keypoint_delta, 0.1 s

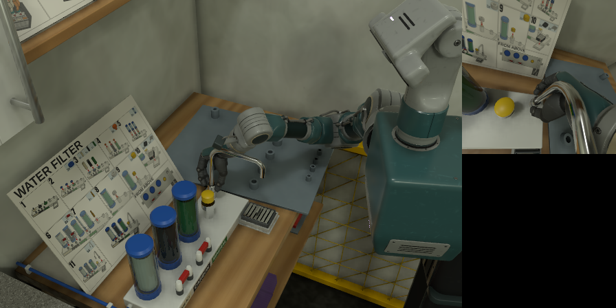R -66 887 949, -13 95 -27, -73 9 68, 26, tips 15 25 124, 24 66 125, 6 66 125, -10 43 56, -22 42 51. Base. Camera 962, -1 64 77, 100 2 0

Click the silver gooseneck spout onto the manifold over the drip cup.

R511499499483500497476494504t500500500i500501500m500501500r500499500l500500500 B500500500
